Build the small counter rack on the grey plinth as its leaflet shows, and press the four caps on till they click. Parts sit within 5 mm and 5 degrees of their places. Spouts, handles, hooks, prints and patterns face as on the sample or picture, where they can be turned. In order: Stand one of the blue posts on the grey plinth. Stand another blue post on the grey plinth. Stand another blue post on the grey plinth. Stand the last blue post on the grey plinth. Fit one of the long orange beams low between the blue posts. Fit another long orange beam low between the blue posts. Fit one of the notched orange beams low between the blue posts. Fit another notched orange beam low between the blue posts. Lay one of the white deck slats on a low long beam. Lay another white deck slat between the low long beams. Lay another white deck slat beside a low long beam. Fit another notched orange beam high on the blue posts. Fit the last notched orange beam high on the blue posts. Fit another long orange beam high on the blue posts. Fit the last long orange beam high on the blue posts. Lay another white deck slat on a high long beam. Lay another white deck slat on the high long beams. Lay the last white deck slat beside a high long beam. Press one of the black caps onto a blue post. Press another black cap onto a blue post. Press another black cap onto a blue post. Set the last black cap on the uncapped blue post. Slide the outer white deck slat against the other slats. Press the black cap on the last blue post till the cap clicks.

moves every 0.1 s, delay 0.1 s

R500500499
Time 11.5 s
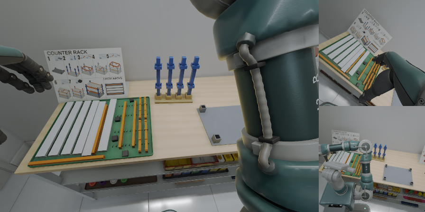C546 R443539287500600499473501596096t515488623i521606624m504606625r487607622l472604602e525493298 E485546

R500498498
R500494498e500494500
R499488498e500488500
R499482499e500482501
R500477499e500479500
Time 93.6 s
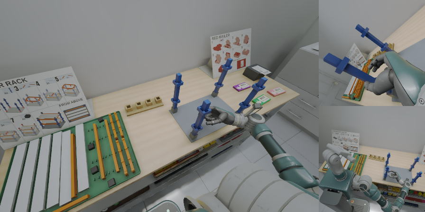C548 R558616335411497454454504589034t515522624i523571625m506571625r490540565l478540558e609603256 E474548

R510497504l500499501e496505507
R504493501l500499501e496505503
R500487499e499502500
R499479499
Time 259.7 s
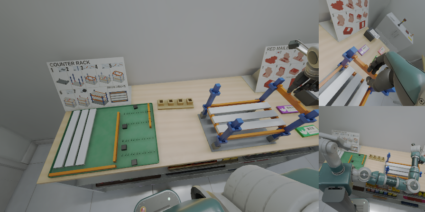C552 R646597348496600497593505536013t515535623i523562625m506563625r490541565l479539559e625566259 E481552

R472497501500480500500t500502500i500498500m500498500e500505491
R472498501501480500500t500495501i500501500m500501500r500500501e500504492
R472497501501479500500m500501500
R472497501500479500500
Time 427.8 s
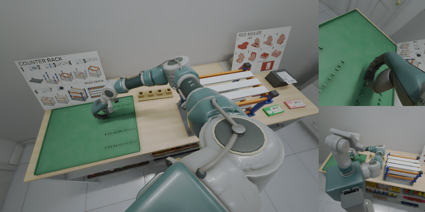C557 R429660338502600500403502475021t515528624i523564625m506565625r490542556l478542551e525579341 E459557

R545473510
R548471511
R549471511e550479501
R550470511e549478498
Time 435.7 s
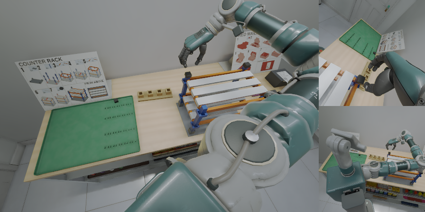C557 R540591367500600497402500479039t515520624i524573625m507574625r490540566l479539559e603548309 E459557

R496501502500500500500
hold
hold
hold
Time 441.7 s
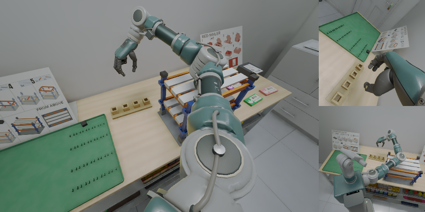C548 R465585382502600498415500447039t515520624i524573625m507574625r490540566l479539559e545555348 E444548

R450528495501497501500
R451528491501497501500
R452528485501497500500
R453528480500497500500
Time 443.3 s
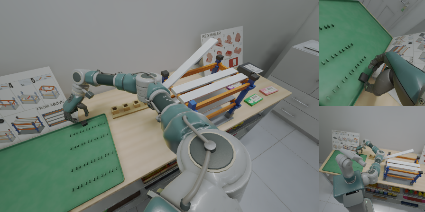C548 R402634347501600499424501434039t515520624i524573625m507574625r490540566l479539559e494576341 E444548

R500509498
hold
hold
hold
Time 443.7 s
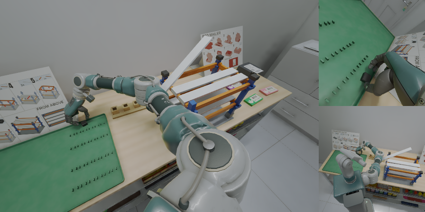C548 R402636347502600499425501434039t515520624i524573625m507574625r490540566l479539559e493577340 E444548

hold
hold
hold
Re498497500
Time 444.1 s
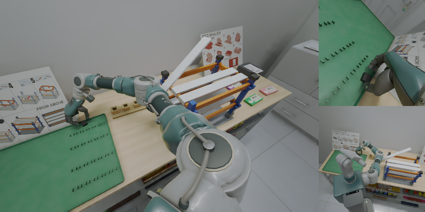C548 R402636347502600499425501434039t515520624i524573625m507574625r490540566l479539559e493577340 E444548

R500499498e498491501
Re498486502
Re497484502
R501500499501500500500e496485502
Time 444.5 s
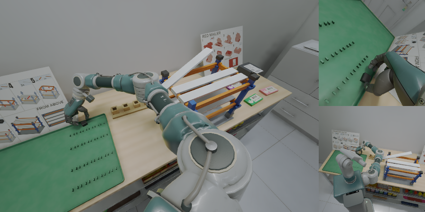C548 R402636347502600499425501434039t515520624i524573625m507574625r490540566l479539559e493572341 E444548

Re497486501
Re497488500
hold
hold
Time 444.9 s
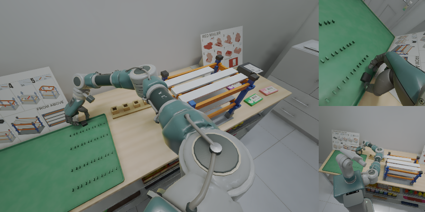C548 R402636347501600500425501434039t515520624i524573625m507574625r490540566l479539559e492568342 E444548

hold
R500502499
R500506499500501500500
R500511498
R500513498
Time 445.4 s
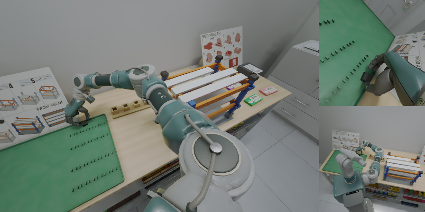C548 R402638347502600500424501434039t515520624i524573625m507574625r490540566l479539559e491569341 E444548

R500512498
R500509498
hold
R500501499
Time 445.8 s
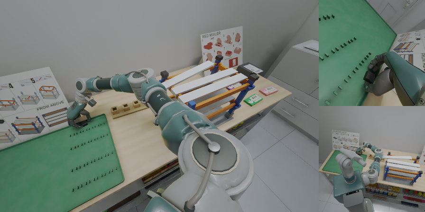C548 R402643347502600500424501435039t515520624i524573625m507574625r490540566l479539559e490571340 E444548

hold
Rt500504500i500495500m500495500
hold
Rt500504500i500495500m500495500
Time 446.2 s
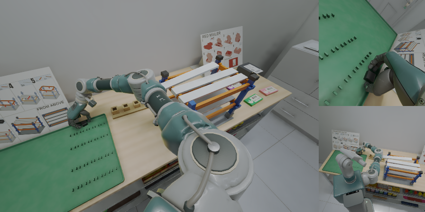C548 R402643347501600500424501435034t515522624i524570625m506571626r490540566l479539559e490571340 E444548

Rt500503500i500495500m500495500
Rt500503500i500495500m500495500
Rt500503500i500495500m500494500
Rt499500500i500495500m500494500
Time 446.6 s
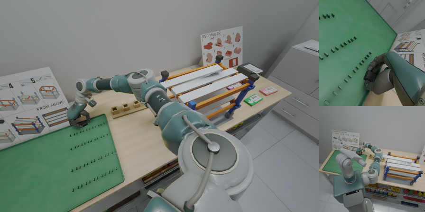C548 R402643347501600500424501435025t515525624i524565626m506565626r490540566l479539559e490571340 E444548

Rt500503499i499498499m500498499
Rt501513497i499495498m499496497r500500498l500501498
Rt502522494i498492497m499493496r500500497l500500497
R501498498t502523493i498490497m499491496l501500497
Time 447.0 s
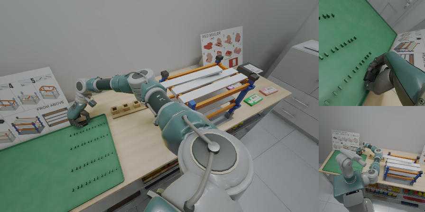C548 R402643347501600500424501435022t515526624i524563625m506563625r490540564l479539558e490571340 E444548

R501495498i498489497m500490496r500500497l501501498
R501490499r500500497l501501498
R501484499i499488496l500500498
R500478498r499500497l500500498e501487503
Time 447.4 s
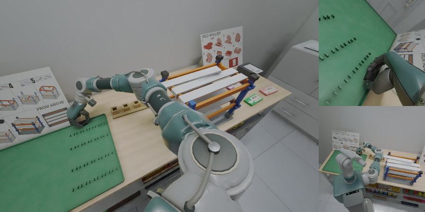C548 R402641347502600500424501435021t515527624i523563625m506563625r491540561l479540555e491570341 E444548

R500474498e500485504
R501478499r500501497l500501498
R501488499
hold
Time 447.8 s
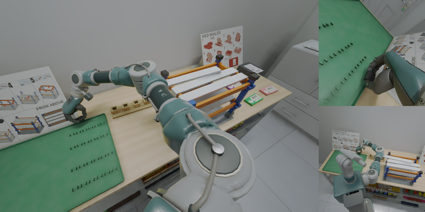C548 R402632347501600500424501435021t515527624i524563625m507563625r490541558l479540553e492564342 E444548

Rr499501499l500501499
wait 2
Rr500502499
R501500497
hold
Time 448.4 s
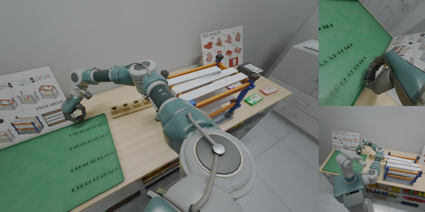C548 R402631347501600500424501435021t515527624i524563625m507563625r490542556l478542551e492564342 E444548

hold
R501499499
hold
R501498499
R503493498
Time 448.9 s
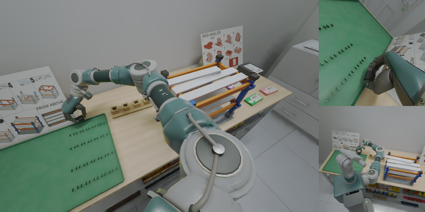C548 R402631347501600500424501435021t515527624i524563625m507563625r490543556l478542551e493564342 E444548

R507486497500501500500
R521480495500502500500
R536477492500503500500
R548475491500503500500e552482515
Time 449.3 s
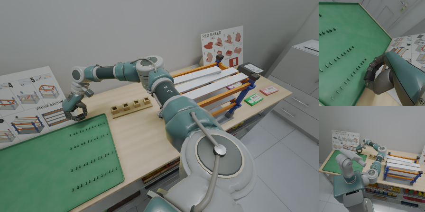C548 R408626346502600500423501436021t515527624i524563625m507563625r490543556l478542551e498561345 E444548

R552474489499503500500e556481511
R552473489499504499500
R552473489499504499500
R553473489500504499500
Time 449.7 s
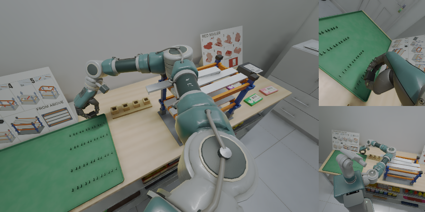C548 R430615341502600499419501441021t515527624i524563625m507563625r490543556l478542551e526553350 E444548

R553473489500503499500
R553473489499503499500
R553473489499503499500
R553473489499504499500
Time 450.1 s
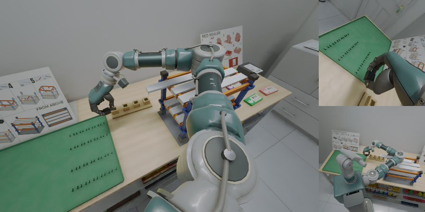C548 R452604338502600499417501445021t515527624i524563625m507563625r490543556l478542551e549552347 E444548

R553473489499504499500
R553473490499503499500
R553473490500502499500
R553473489500502500500
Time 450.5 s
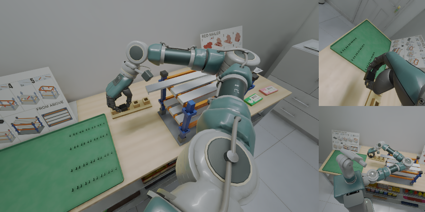C548 R473593334502600498414501449021t515527624i524563625m507563625r490543556l478542551e570553338 E444548

R553473489e541514468
R553473489499501499500
R553473489499501499500
R553472489499501499500
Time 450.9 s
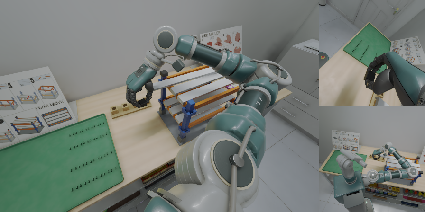C548 R492583330502600498413500451021t515527624i524563625m507563625r490543556l478542551e582557328 E444548

R553472489499501499500e524517469
R552473490499501499500e520518471
R549475490499501499500e516516474
R543482491499501499500
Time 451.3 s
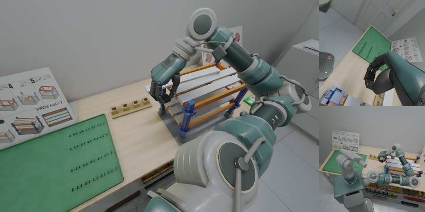C548 R515572326502600497412500453021t515527624i524563625m507563625r490543556l478542551e595566313 E444548

R538488493
R534494494500501499500
R531499494e514501472
R521505496e513498474
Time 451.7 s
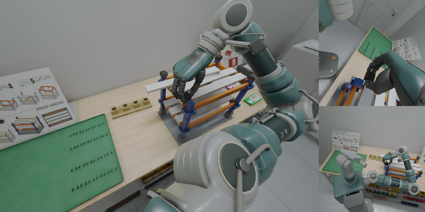C548 R530569324502600497411500454021t515527624i524563625m507563625r490543556l478542551e600569303 E444548

R510508497e508500483
R502507499
hold
hold
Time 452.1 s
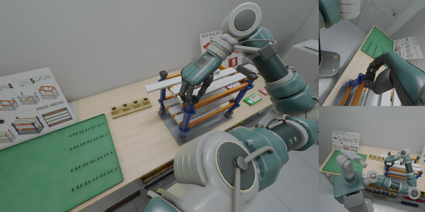C548 R533572323502600497411501454021t515527624i524563625m507563625r490543556l478542551e602569298 E444548

hold
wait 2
R497500500
R497500501
hold
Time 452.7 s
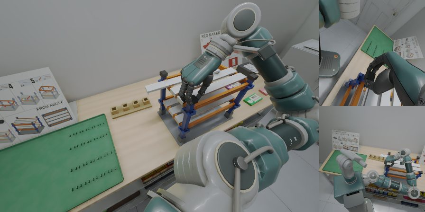C548 R532572323502600497411501454021t515527624i524563625m507563625r490543556l478542551e602569299 E444548

R498499500
hold
hold
R499502499
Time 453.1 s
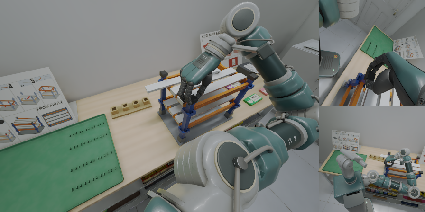C548 R532572324502600497411501454021t515527624i524563625m507563625r490543556l478542551e602569299 E444548

R498504500500501500500
R498505500
R499505499
R499505499
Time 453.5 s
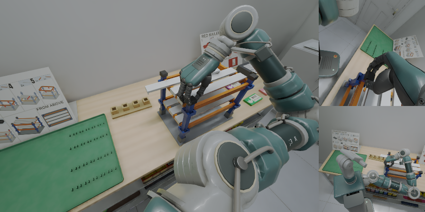C548 R532573324502600497411501455021t515527624i524562625m507563625r490543556l478542551e602569298 E444548

R499505499
R499505499
Rm499491497
R499502500
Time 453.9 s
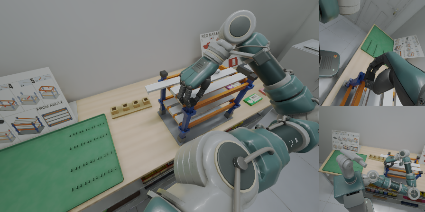C548 R532575324502600497411500455021t515527624i524562625m506563625r490543556l478542551e603570297 E444548

hold
hold
hold
R499500500
hold
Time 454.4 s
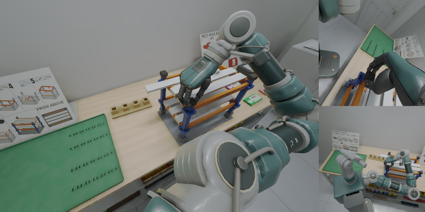C548 R532575324502600497411500455021t515527624i524562625m506563625r490543556l478542551e603570297 E444548

hold
hold
R499500499
hold
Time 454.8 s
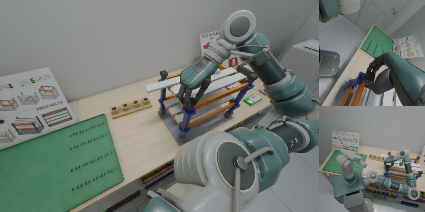C548 R532575324502600497411500455021t515527624i524562625m506563625r490543556l478542551e603570297 E444548

hold
hold
Rt502516496i499492498m500494498
R498501499t500505499i500498499m500498499
Rt500499500i500501500m500501500
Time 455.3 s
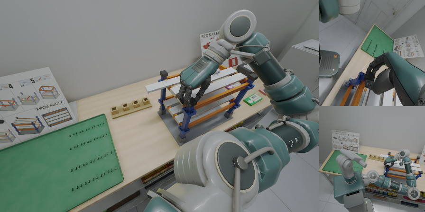C548 R532575324502600497411500455022t515527624i524563625m506563625r490543556l478542551e603570297 E444548

Rt500499500i500501500m500501500
Rt500499500i500502500m500502500
Rt500498500i500503500m500503500
Rt500494500i500508500m500508500r500499502l500499501
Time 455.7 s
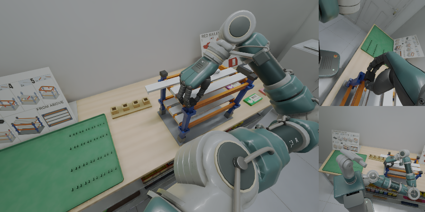C548 R532575324502600497411500455026t515524624i524565625m506565625r490543556l478542551e603570297 E444548

Rt500489500i500513500m500512500r500498503
Ri500512500m500512500r500498506l501498505
Rt500495500m500507500r500499504l501499504
R499500499i499503500
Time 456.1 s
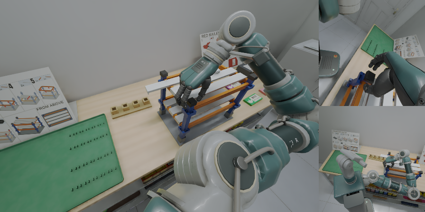C548 R532575324502600497411500455050t515514624i524579625m506579625r490541561l479540555e603570297 E444548

Rr500500502l500500502
hold
Rr500500502l500500502
R498498499r500500502l500500502
R498493499r500500502
R499486500
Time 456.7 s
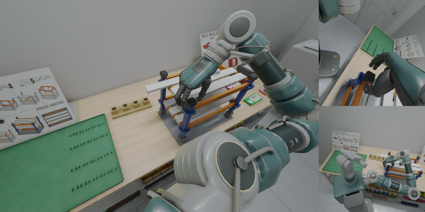C548 R532574324502600497411501455051t515514624i523580625m506580625r490541565l478540559e603569297 E444548

R500477501500501500500r500499501e499489508
R501473503500503501500r500499501e501483505
R502479507500508500500e504484498
R504489511500512500500e504491494
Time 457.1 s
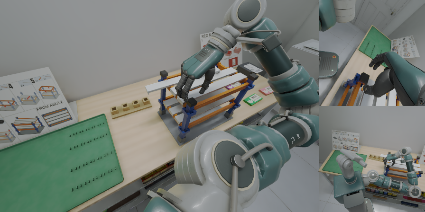C548 R533565325502600497409500460051t515514624i523580625m506580625r490540566l478540559e603564299 E444548

R506496515501516500500e504498491
R508498518501519500500e504501490
R509499519501520500500
R508499519502520500500
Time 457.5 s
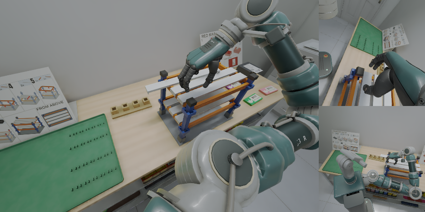C548 R536564333501600498401501483051t515514624i523580625m506580625r490540566l478540559e604563296 E444548

R508499519502519500500
R507499518501519500500
R507499519501519500500
R507499519501520499500e503498493
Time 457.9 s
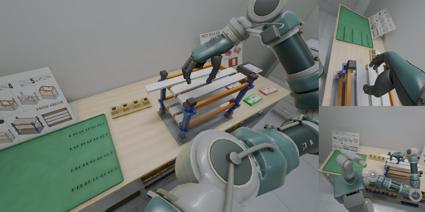C548 R539564339501600499400501507051t515514624i523580625m506580625r490540566l478540559e605562293 E444548

R508499519501520499500e501502497
R507499519501520499500e500501499
R507499519502519499500e500499499
R507500519502519499500e501495497
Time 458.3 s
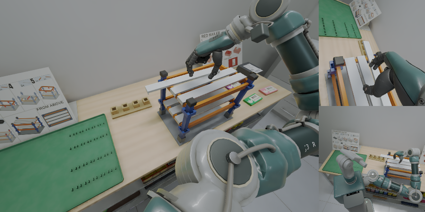C548 R543564349502600500408502538051t515514624i523580625m506580625r490540566l478540559e606562291 E444548

R508499518501519499500
R508499519501520499500
R507499519501520499500
R506499519501519499500
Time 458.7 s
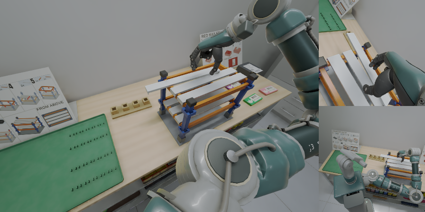C548 R547564357504600501422503562051t515514624i523580625m506580625r490540566l478540559e607558289 E444548

R507499519501519499500
R507499519501519499500
R507499519501520499500
R506500519500519499500
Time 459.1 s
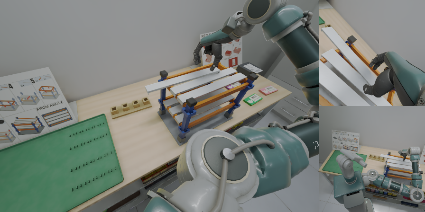C548 R550563364505600500439503579051t515514624i523580625m506580625r490540566l478540559e607555289 E444548

R506501518500518499500
R505505515500515499500
R504514510500511499500e500501501
R502522506500507499500
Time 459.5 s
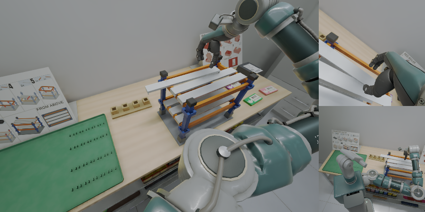C548 R553566371507600499461504592051t515514624i523580625m506580625r490540566l478540559e606550291 E444548

R500522503
R499517500
R499509499
R498503499
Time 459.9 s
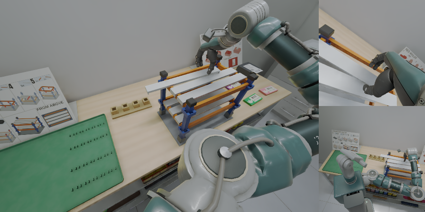C548 R553573372507600498464504593051t515514624i523580625m506580625r490540566l478540559e607552290 E444548

hold
hold
R498504501500501499500
R498509502
R499512502500501499500
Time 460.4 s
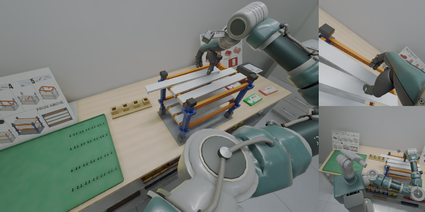C548 R553574372507600499464504593051t515514624i523580625m506580625r490540566l478540559e607552290 E444548

R500512501
hold
R499503499
hold
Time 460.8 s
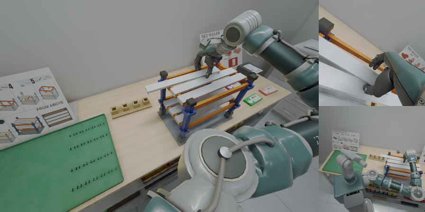C548 R553579373508600498465504593051t515514624i523580625m506580625r490540566l478540559e607552289 E444548

Rt500505500i500495500m500495500
hold
Rt500505500i500495500m500495500
Rt500504500i500495500m500495500
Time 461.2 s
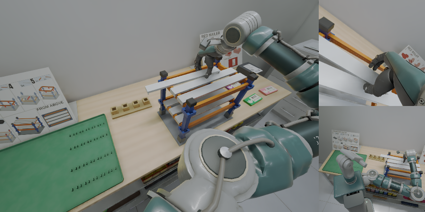C548 R553579373508600498465504593044t515517624i523576625m506576625r490540566l478540559e607552289 E444548

Rt500504500i500495500m500495500
Ri500495500m500495500
Rt501500500i500499500m500499500
Rt501506499i500498499m500498499r500500499l501500500
